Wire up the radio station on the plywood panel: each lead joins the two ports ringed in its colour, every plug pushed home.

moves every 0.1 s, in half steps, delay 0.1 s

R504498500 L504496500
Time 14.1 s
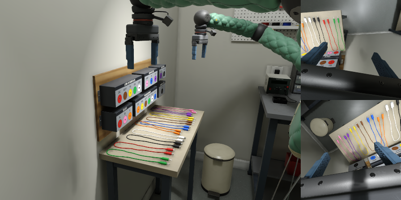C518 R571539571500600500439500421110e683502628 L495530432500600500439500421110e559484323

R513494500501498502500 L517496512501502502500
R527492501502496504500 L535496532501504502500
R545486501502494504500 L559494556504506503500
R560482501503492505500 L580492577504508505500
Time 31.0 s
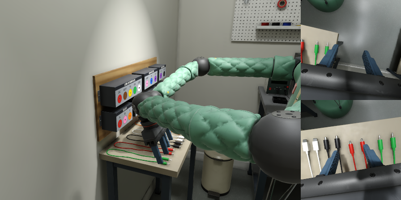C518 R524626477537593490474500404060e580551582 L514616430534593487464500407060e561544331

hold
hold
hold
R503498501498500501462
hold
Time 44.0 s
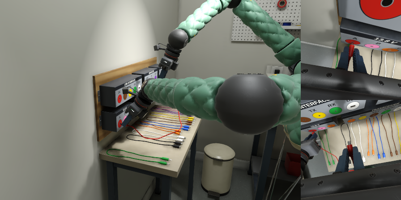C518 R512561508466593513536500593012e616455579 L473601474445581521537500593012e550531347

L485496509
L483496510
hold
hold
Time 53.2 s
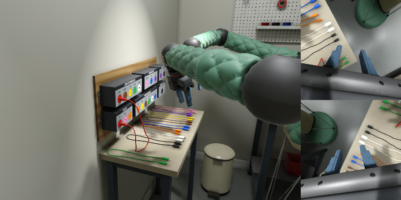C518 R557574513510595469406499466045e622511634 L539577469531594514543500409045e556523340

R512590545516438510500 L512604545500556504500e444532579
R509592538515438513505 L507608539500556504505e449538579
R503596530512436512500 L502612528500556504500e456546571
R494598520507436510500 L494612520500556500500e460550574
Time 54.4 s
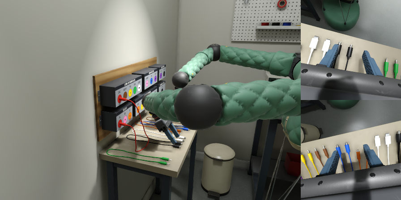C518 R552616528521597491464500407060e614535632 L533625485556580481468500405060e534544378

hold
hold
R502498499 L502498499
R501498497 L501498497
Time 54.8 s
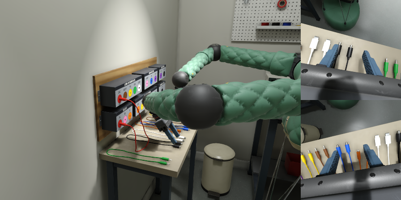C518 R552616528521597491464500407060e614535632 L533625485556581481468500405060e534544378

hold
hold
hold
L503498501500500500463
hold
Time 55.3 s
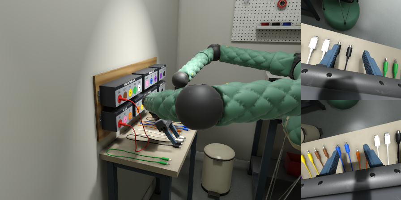C518 R552616528521597491464500407060e614535632 L533626484556581481468500405060e534544377

hold
L503496501
hold
hold
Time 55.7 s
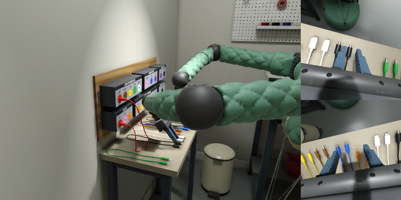C518 R552616528521597491464500407060e614535632 L533626484556581481468500405023e534544377

L503504501500502500500
L503514501498506501500
L503522501499506503500
L503526501501504502500e492512521
L503526501e494512520
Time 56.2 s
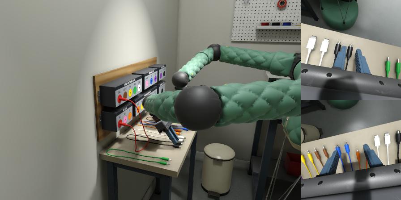C518 R552616528521597491464500407060e614535632 L533629484555581479465500406023e533546379

L503522501e495520518
L503516501
L503504501500500500500
L501498502
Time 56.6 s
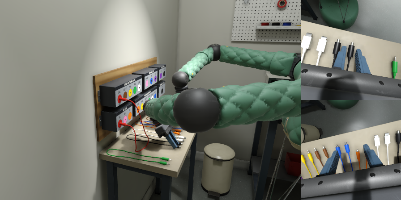C518 R552616528521597491464500407060e614534632 L533634484555581479464500407023e533548380

L501496502500500500477
hold
hold
hold
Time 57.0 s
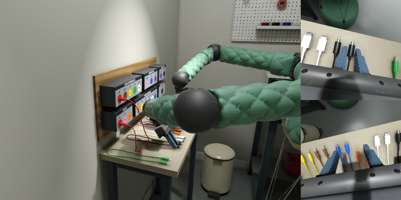C518 R552616528521597491464500407060e614535632 L533634485555581479464500407014e533548380

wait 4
L504496500
hold
hold
hold
R503510501499498498500 L500472496504500503500
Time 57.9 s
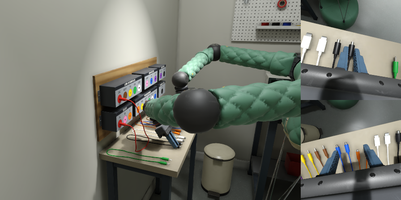C518 R552616528521597491464500407060e614535632 L534634485555581479464500407014e533548380

R501522497497498495500 L496450486510500502500
R497526484497498493500 L487448462524498500500
R489524468498498492500e461528465 L478460440539498497500e537506396
R481520449498498492500e450522450 L471474423545498497500e554516384
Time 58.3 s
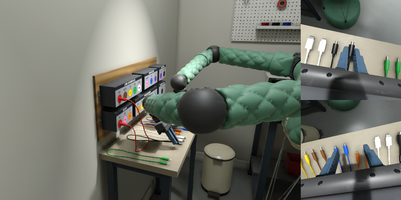C518 R551620527525596490465499406060e612538630 L532627481554583486464508407014e536546371

R472514436496498491500 L472482422544498495500e555524392
R465514426496498491500 L475488432541496494500e552526409
R463510422497498493500 L482490453536496496500
R461506417497498495500 L490492474526496499500
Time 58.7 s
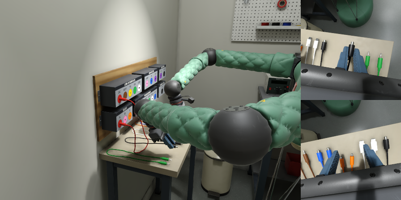C518 R547624515531594489466500406060e601542619 L527623466556582512466536413014e549549346

R463504416 L498492492513498500500
R469502430499500498500e451516428 L503494501505498502500
R477500451
R490498474
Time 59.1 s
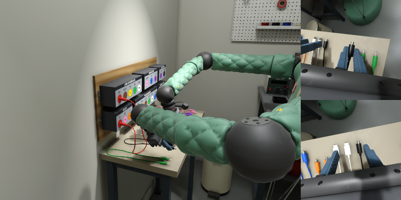C518 R538626496535593488467500406060e590546603 L524622461556578526468550419014e554551339

hold
hold
hold
hold
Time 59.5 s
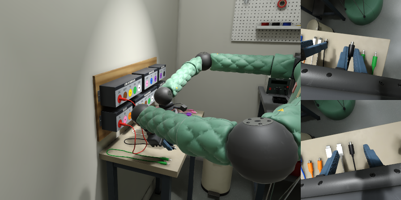C518 R536626492535593488467500406060e588546600 L525622461556578527469550419014e555551339

L502498499
R503496501
L502498499
hold
R503496501
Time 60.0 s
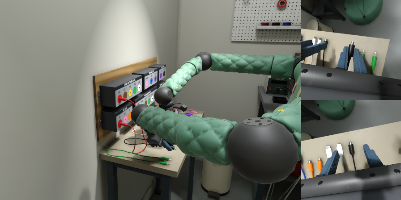C518 R536626492535593488467500406060e588546600 L524622461556578527469550419014e555551338

hold
hold
R503496501500500500462
hold
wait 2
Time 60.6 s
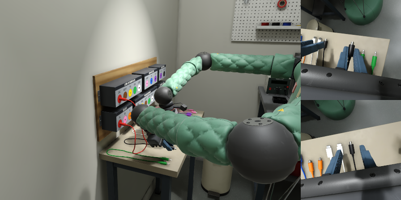C518 R536626493535593488467500406032e588546600 L524622461556578527469550419014e555551339

hold
hold
R503504501
R503516501500502500500
R503524501
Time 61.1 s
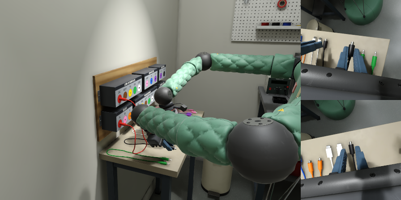C518 R536627493535593488467500406022e588546600 L524622461556578527469550419014e555551339

R503526501498502501500
R503524501498502501500
R503524501500502500500
R503516501
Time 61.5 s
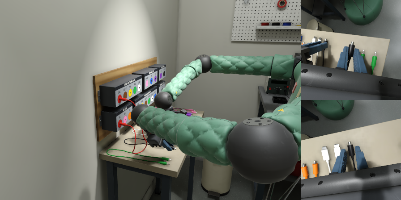C518 R536633493535593487465500406022e588550600 L524622461556578527469550419014e555551339

hold
hold
R503496501500500500478
hold
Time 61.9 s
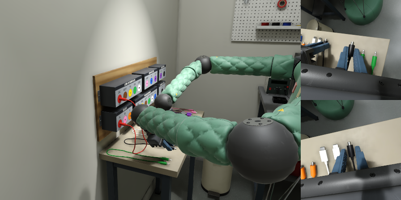C518 R536635493535593487465500406022e588551600 L524622461556578527469550419014e555551338

hold
hold
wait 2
R503468501503500505500 L503486501503496505500
R501432502503500512500e498458501 L501472502505494511500
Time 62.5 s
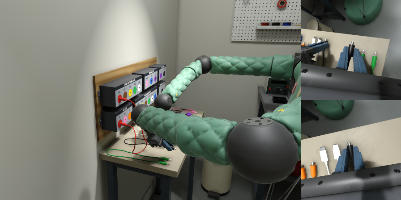C518 R536635493535593487465500406014e588551600 L524622461556578527469550419014e555551339

R500396504503500512500e504436505 L498446496505492515500
R502380508504500509500e504432505 L495422494505492515500e511478481
R500370513503500507500e510430506 L489404490500494513500e507466488
R497368517503502505500 L485390492492494511500e499456503
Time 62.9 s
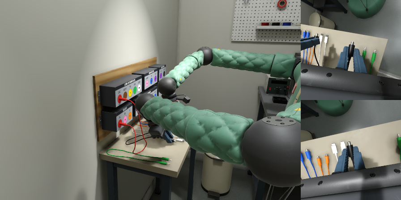C518 R536612494527596490465500406014e590538603 L523609460545583533468549419014e559548333

R499374522502510504500 L485388492482488504500e491464513
R501368522500522500500 L487378491475480499500e487454519
R505370520498538496500 L495376498471466494500
R509374518496552495500 L504374509468452489500
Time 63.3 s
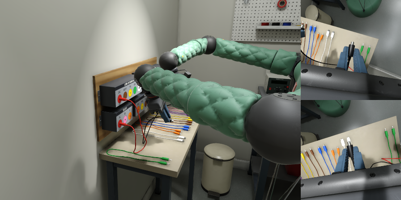C518 R535584498524596487454500411014e595521607 L520585458540588525478536409014e559537333

R511378519495564494500e539450530 L515378526469440486500e481444531
R514392524492572493500e547450538 L522390543470434488500
R521418534490576494500e558462552 L529414557471428489500
R527448549489576496500e568478565 L536444572476426491500
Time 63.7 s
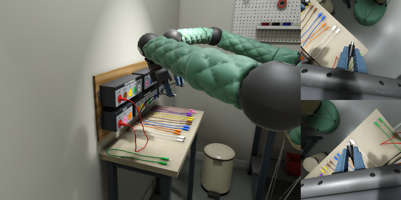C518 R537562502520595475421500438014e605508615 L522563463538589523518517403014e557525338

R534474572489576496500e584492580 L543470592481424493500
R542490595490574498500e602498589 L550488611487426495500
R547498608493568499500e615500590 L553498621494432496500
R550496611493562499500e616500578 L553498621498436496500
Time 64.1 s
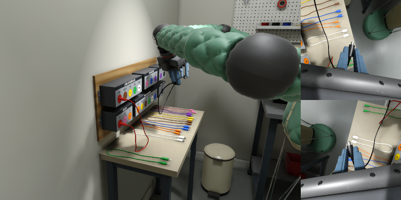C518 R544556520501591460400499496014e625503634 L531556485528591529571501430014e553514347

R550498611496560500500e619502570 L554498618503438496500
R551498613498562501500e620506563 L554496620505438497500
R551498618500564500500e623506555 L553498621506436499500
R549496618500564500500e621506547 L551498622507436501500
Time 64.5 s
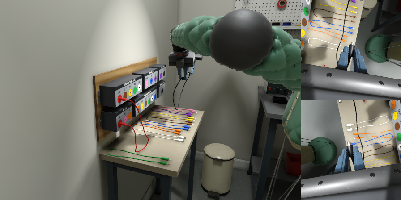C518 R554556544482590461409500541014e653503651 L542556511514591540595499469014e548504361

R549496623502564499500e618510540 L546498622507436501500
R547498624502562499500e610516532 L541496620509436500500
R545498625501558497500e603522527 L537496617509440500500e500426637
R544498623503552496500e592530521 L534496614508446503500
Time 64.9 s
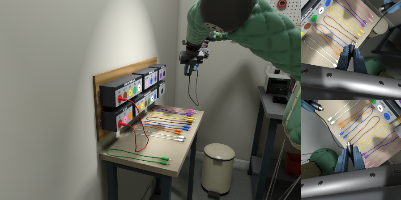C518 R564556572466590473438500578014e682504660 L551556538493588546599499516014e546486385

R542498622503550496500e585534517 L530500612508450503500
R540496623503548496500e579534514 L528498611509452505500
R541496624503548496500e576536511 L526500612507452506500
R538494623503546496500e568536508 L523502611507454506500
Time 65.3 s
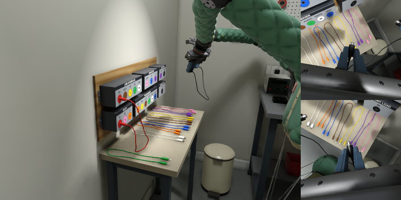C518 R573556599461591487471501596014e703512665 L557556563474586544586500551014e550470416

R537496626503546496500e560536505 L521508611507454506500
R533496626503548496500e550532503 L517514611507452506500
R526492627501554497500e536526501 L509524613505446506500
R518492618501554497500e518518500 L499538606505444506500
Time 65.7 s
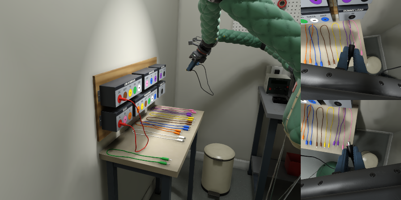C518 R580556627461592502506500600014e719520666 L560559588456583535563500578014e559463450

R496490586501546497500e487496500 L474560581504454505500
R473488550501532497500e467478500 L448580553502468504500
R457488522504516498500 L430592531500484500500
R457490511 L429600522
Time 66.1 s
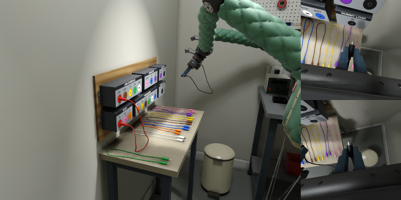C518 R578555645465593513535501594014e719520666 L553574605445581521537501593014e567469478

R460494510 L431602522
R467500514 L436594524
R475522512 L449578518
R481540507 L463556511
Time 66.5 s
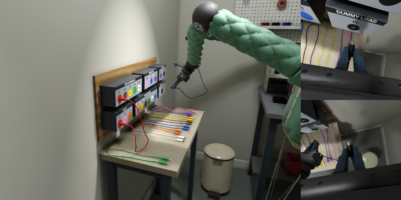C518 R569555648465593514536499593014e712516666 L538595610446581521536500593014e560486487

R489530501 L479528503
hold
hold
hold
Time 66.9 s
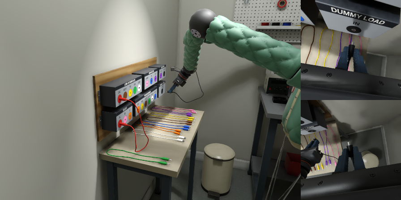C518 R567561648465593514536500593014e710518666 L535601611446581521536500593014e558493489

hold
hold
R498498496
L500498496
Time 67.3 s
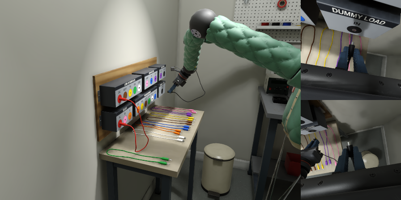C518 R567561648465593514536500593014e710518666 L534601611446581521536500593014e558493489

Le501512513
L500496496
hold
hold
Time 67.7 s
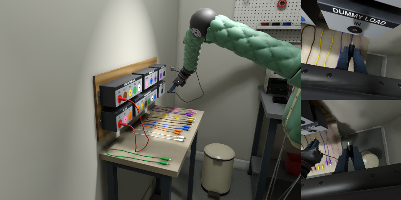C518 R566561648465593514536500593014e709517666 L534601611446581521536500593014e558492489

hold
hold
hold
hold
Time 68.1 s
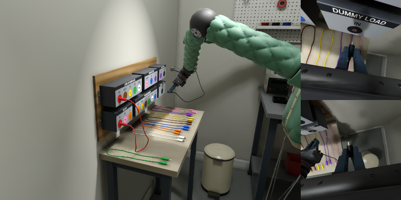C518 R566561648465593514536500593014e709517666 L534601611446581521536500593014e558492489

hold
L490496502501500502500
L477496507
L473496508
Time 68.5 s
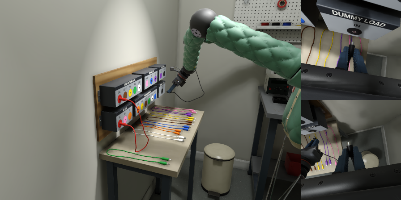C518 R567561648465593514536500593014e709517666 L533601612445581521537500593014e558492489

L475496507
L480496505
L485496505
L486496504
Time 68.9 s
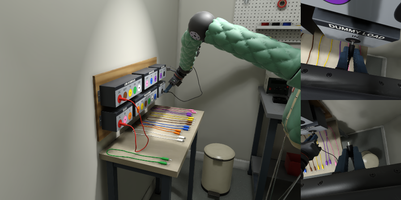C518 R566561648465593514536500593014e709517666 L527601614445581521536500593014e557495489

L486496504
L483496506503500501500
L479498508e488538508
L481498507e488538508
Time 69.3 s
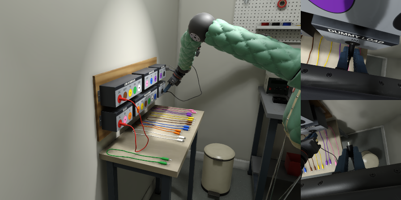C518 R567561648465593514536500593014e709517666 L526601614446582520536500593014e557497490

hold
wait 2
L496498500
L502498499501502502511
hold
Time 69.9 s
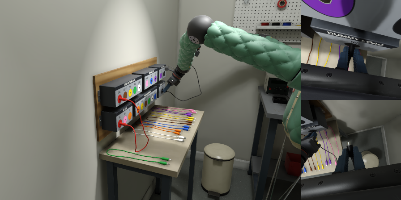C518 R567561648465593514536500593014e709517666 L525601614446581521536500593014e555499489

hold
hold
L506490495
L521468488
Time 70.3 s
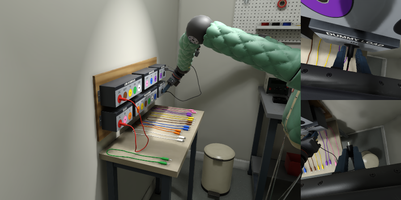C518 R566561648465593514536500593014e709517666 L525602615445581521536500593025e555499489

L538444482
L552422475
L562406473e521444484
L564400472e525440484
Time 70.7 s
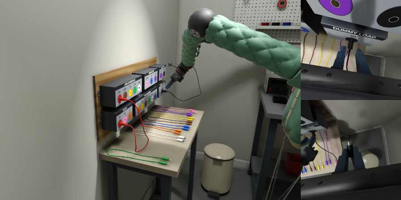C518 R566561648465593514536500593014e709517666 L532591612445581521537500593025e557490485

R500496496 L563400470
R489498485e477486498 L557406458
R473500471 L544418439
R457500445500500500500 L521438413
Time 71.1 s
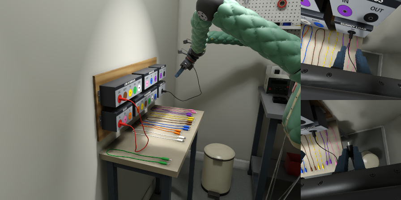C518 R566561647465593514536500593014e708516666 L546571605445581522537500593025e562474477

R443504425 L500456392e485466416
R433504414 L488468380e483472407
R431508411e403466482 L488472380e482478405
R428516417e397470478 L494474392e486484414
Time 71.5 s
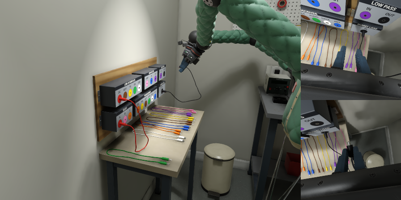C518 R554562633465593514536500593014e693509663 L548560584445581522537500593025e561464457

R427522428e398480475 L499476410e491488429
R447538458e423504486 L506484446
R468548489e451516494 L508492479
R489534505
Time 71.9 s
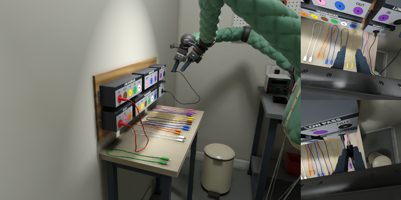C518 R539568618465593514536499593014e675505659 L547556566445581522537500593025e561459440

L504498498
L502496495
hold
hold
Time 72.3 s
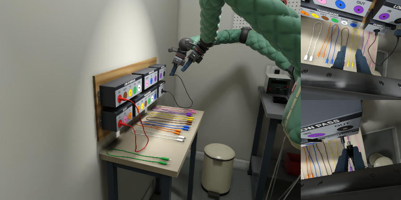C518 R538573619465593514536500593014e673506659 L548556566445581521537500593025e561458439

hold
hold
hold
R504496498
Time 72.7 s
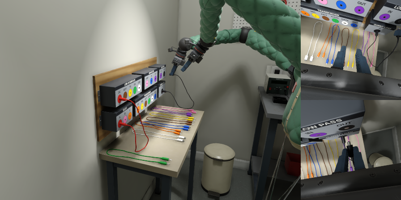C518 R537573619465593514536500593014e673506659 L548556565445581521536500593025e561459439

hold
hold
hold
R499496498
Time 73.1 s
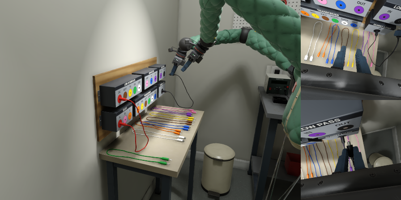C518 R538573619465593514536500593014e674506659 L548556566445581521537500593025e561459439

R488496503
R477496507
R473496508
R475496507
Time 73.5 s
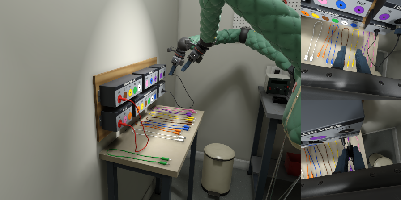C518 R535573620465593514536500593014e671506658 L548556566445581521536500593025e561459439

R481496507
R486494504
R488496503
R486496504
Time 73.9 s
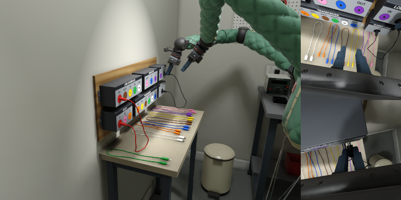C518 R530573622465593514536500593014e668506657 L548556566445581521536500593025e561458439

R485496505
R483498506e477500493
R483498506
hold
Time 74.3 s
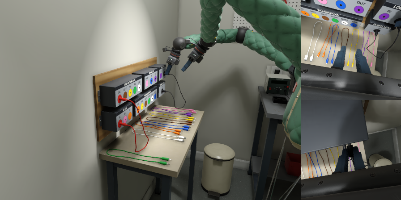C518 R529573622466593513536500593014e666506656 L548556565445581521537500593025e561459440

hold
hold
hold
hold
